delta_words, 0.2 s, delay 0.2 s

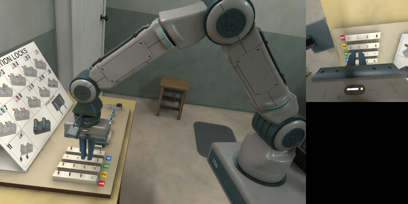R -128 478 519, 0 100 1, -100 0 3, 9. Base. Camera 1390, 7 47 88, 99 -14 0

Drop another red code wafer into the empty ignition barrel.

R left 8 down 25 near 41 tipaway 0 open 1 B500500500
